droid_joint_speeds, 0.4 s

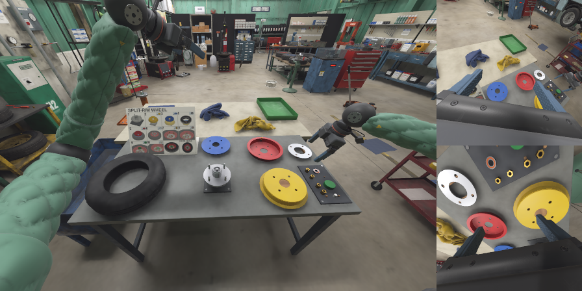R joints 52 84 -52 119 -88 74 -44, 640 -479 982, 20 25 -95, -96 25 -14, 110. L joints 71 30 -32 118 -117 88 23, 759 66 1356, 65 -56 -51, -67 -74 -3, 110. Torso joints 657. Base. Camera 147 -8 1427, 77 -3 -63, -5 -100 0

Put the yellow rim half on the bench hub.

[0.27, 0.05, -0.54, 0.01, 0.13, -0.08, -0.35, 0.00, 0.01, 0.00, 0.00, 0.00, 0.00, 0.00, 0.00, 0.00, -0.003, 0.000, 0.000, 0.000]
